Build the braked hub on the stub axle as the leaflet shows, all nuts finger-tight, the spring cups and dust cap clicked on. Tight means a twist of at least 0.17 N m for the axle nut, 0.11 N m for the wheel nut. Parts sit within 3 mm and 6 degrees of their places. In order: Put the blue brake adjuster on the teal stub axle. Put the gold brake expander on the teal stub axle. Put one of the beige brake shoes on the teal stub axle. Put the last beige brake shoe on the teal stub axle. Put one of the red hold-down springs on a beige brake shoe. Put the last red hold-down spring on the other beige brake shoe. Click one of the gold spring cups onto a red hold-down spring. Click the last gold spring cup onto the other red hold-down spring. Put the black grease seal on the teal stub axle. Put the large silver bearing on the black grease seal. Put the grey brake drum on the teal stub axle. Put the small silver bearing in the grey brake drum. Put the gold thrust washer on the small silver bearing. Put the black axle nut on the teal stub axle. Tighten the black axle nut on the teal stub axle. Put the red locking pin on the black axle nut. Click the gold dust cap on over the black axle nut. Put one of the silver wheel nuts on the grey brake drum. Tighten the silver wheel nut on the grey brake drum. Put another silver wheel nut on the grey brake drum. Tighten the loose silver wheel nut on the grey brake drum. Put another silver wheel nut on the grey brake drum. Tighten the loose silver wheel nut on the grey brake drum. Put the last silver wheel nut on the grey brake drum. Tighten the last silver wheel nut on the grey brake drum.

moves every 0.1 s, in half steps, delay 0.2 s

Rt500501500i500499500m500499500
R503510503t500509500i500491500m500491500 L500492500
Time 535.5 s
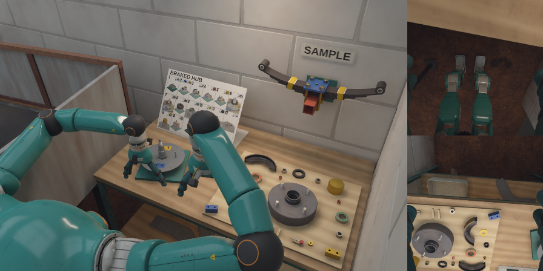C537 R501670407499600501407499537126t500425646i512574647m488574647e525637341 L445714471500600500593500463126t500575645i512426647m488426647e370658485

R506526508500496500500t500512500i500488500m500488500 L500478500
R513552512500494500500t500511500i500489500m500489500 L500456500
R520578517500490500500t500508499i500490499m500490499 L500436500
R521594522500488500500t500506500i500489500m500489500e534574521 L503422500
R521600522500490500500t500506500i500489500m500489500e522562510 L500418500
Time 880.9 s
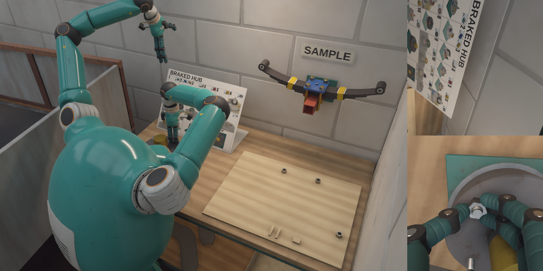C537 R466721536500600500495500400009t500486645i512514646m488511646e510646477 L465639596529587540526453584126t500586638i512415640m488414639e379608551

R502500501500468500500t500497500i500503500m500503500
R500500500500434500500t500493500i500507500m500509500
R498502499500416500500m500509500
R496502498500412500500i500504500m500509500
R496500498500410500500m500503500
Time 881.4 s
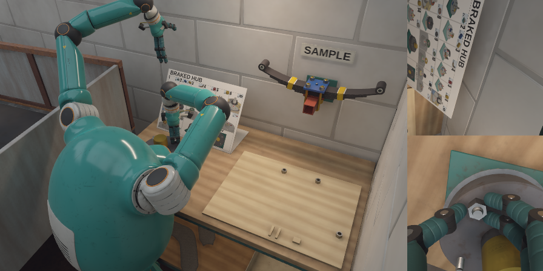C537 R466721536500600500519500402020t500481645i512519647m488517647e510647477 L465639596529587540526453584126t500586638i512415640m488414639e379608551

R499500497500410500500m500499500
R499500497498410499500m500498500
R498500499498414499500
R498500499500442500500
R498500499500476500500
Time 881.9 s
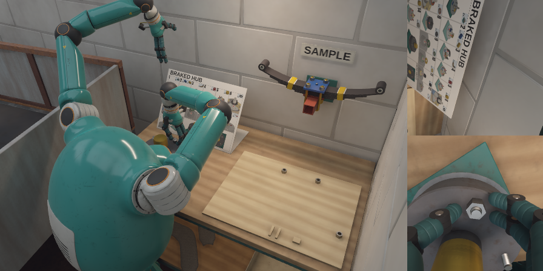C537 R466721536500600500586500449029t500477645i512522647m488523647e511650477 L465639596529587540526453584126t500586638i512415640m488414639e379608551

R500500500
hold
Rt500502500i500497500m500498500
R500500500500502500500t500504500i500495500m500495500
Ri500495500
R500500500500502500500t500504500i500495500m500495500
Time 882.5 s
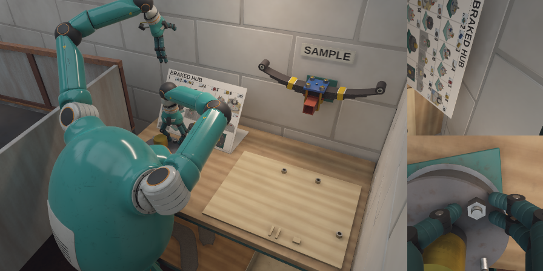C537 R466721536500600500596500473028t500477645i512522647m488522647e511651477 L465639596529587540526453584126t500586638i512415640m488414639e379608551

Rt500504500i500495500m500495500
R500500500500502500500t500504500i500495500m500495500
R500500500500504500500t500504500i500495500m500495500
Rt500504501i500499500m500495500
R500500500500504500500t500508497i500493497m500493497
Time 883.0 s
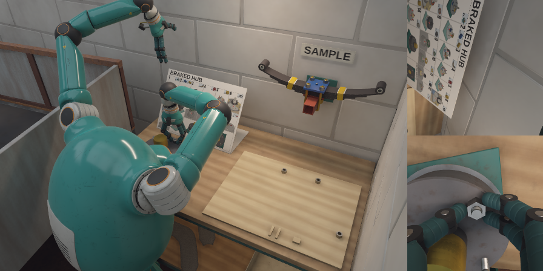C537 R466721536500600500596500472015t500483645i512515647m488515647e511651477 L465639596529587540526453584126t500586638i512415640m488414639e379608551

R500500500500528500500t500520490i500483493m500485493
R501500503500558500500t500530481i500475487m500477487e498488499
R501500503502576501500
R502498501502578501500t500529482i500475487m500477488
R502498501500554500500
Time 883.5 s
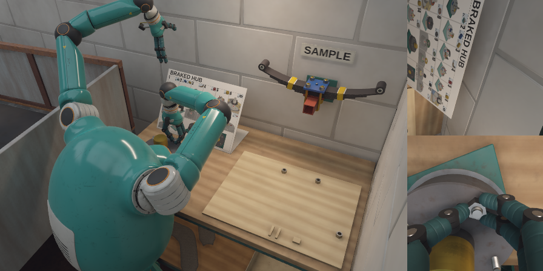C537 R466721536500600500587500451008t500487645i512512646m488511646e510650477 L465639596529587540526453584126t500586638i512415640m488414639e379608551

Ri500477488m500474487
Ri500484492m500471486
Rt500529483i500497500m500469485
Rt500525486i500500501m500473488
Rt500511495m500488496
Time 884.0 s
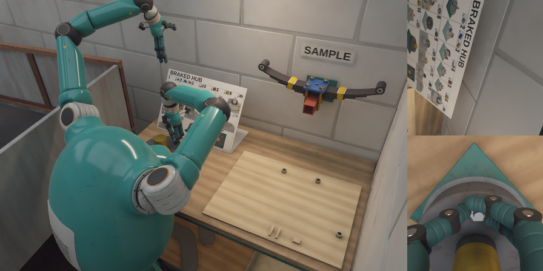C537 R466721537500600500562500422002t500487644i512498640m488515646e510648477 L465639596529587540526453584126t500586638i512415640m488414639e379608551

Rt500499500i500500499m500500499
Rt500498500i500502500m500501500
Rt500497500i500504500m500502500
Rt500497500i500506501m500503500
Rt500492500i500519504m500507499
Ri500526506
Rt500495501i500529507m500503500
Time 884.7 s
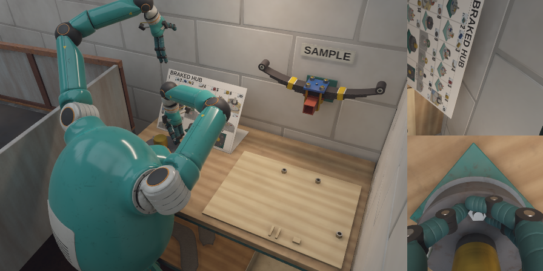C537 R466721537500600500562500421008t500483645i512499639m488518647e510648477 L465639596529587540526453584126t500586638i512415640m488414639e379608551

Ri500527506
R499502497500500500500i500511503
Ri500497500
Ri500492500
Ri500492499
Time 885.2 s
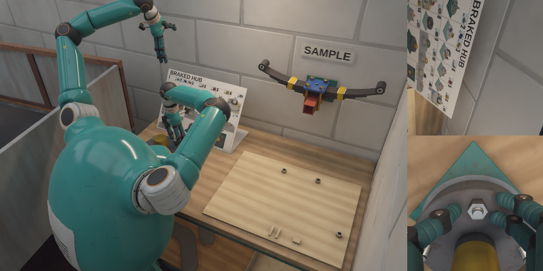C537 R466721536500600500562500421033t500476645i512531647m488523646e510648477 L465639596529587540526453584126t500586638i512415640m488414639e379608551

hold
R500498500i500498500
R500486500
R500468500
R513452495
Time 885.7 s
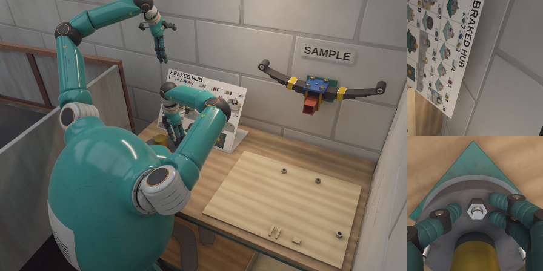C537 R466721536500600500562500421029t500476646i512523646m488523646e510648477 L465639596529587540526453584126t500586638i512415640m488414639e379608551

R531442490501502498500
R561462482502504496500
R587494474502506496500
R601514467500508496500
R601518467501508494500
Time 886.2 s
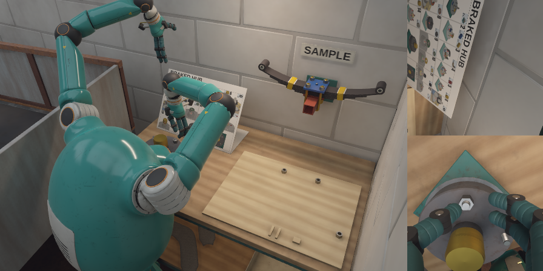C537 R473710534502600501561500421029t500476646i512522647m488523646e515642473 L465639596529587540526452584126t500586638i512415640m488414639e379608551

R601518467503508495500
R601518467503508495500
R600516469501508494500
R600516469501508494500
R600518469503508495500
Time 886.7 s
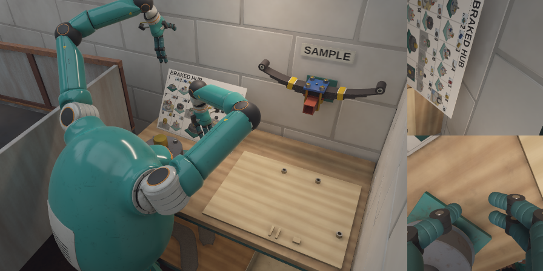C537 R500714525506600503555499416029t500476646i512522647m488523646e533642459 L465639596529587540526453584126t500586638i512415640m488414639e379608551

R600518469503506495500
R601516467503508495500e532502449
R601516467503508495500e528502449
R600516469503508495500e526506453
R601518467503508495500
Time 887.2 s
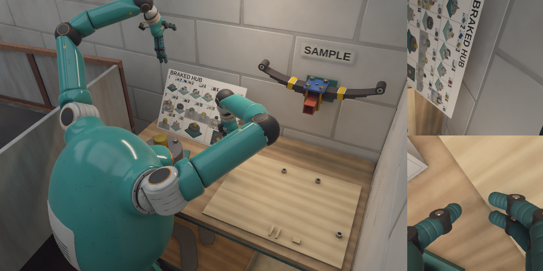C537 R528719516512599504548498413029t500476646i512522647m488523646e544644444 L465639596529587540526453584126t500586638i512415640m488414639e379608551

R603518468503506495500
R600514469503506495500
R600516469503508495500
R600516469503508493500
R601518467503508493500
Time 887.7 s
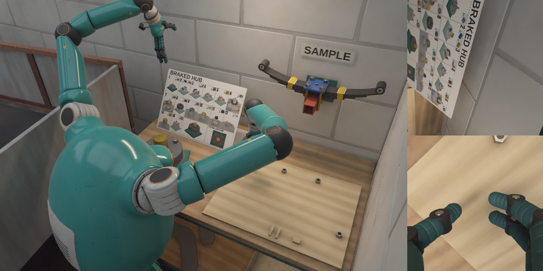C537 R556723508516599505543498410029t500476646i512522647m488523646e550647432 L465639596529587540526453584126t500586638i512415640m488414639e379608551

R601518467504508495500
R601516467504508495500
R600516469504506495500
R597516470503506495500
R595516471503508493500
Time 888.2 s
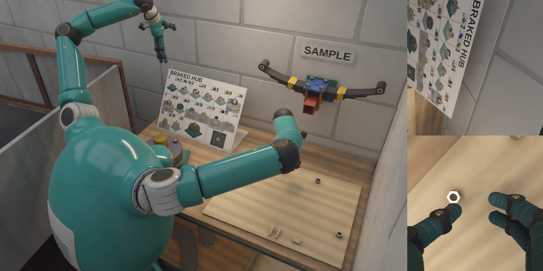C537 R583728499521597507535499406029t500476646i512522647m488523646e553652424 L465639596529587540526453584126t500586638i512415640m488414639e379608551

R574512477503506495500
R551508484502504496500
R526506492
R510502498
hold
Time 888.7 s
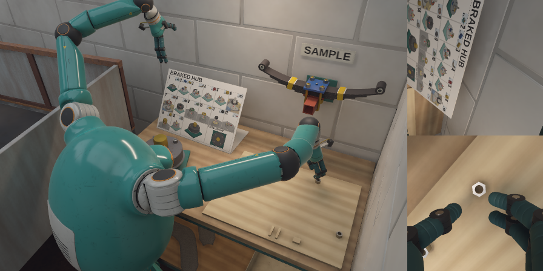C537 R606732492526596508530500405029t500476646i512522647m488523646e554658424 L465639596529587540526453584126t500586638i512415640m488414639e379608551

hold
hold
hold
R507516503500498500500
R513532506502496501500
R511538505502496501500
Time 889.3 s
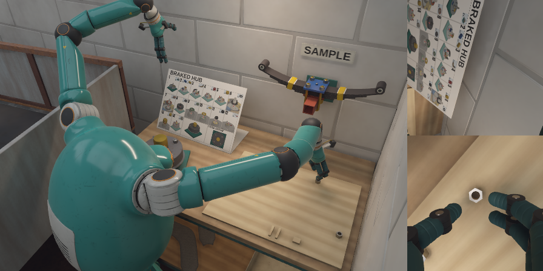C537 R607732492526596508530500405029t500476646i512522647m488523646e554658424 L465639596529587540526453584126t500586638i512415640m488414639e379608551

R507534503
R504532502
R500530500
R501518498
hold
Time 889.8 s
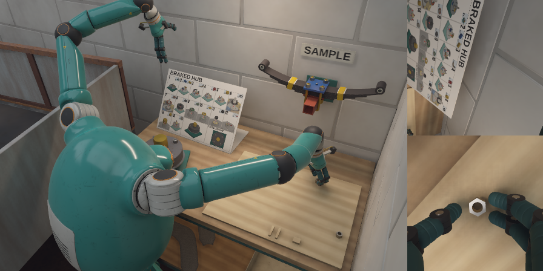C537 R609742493526596509532500405029t500476646i512522647m488523646e553665428 L465639596529587540526453584126t500586638i512415640m488414639e379608551

hold
R499502502500498500500
hold
hold
Rt500504500i500495500m500497501
Rt500505500m500496500
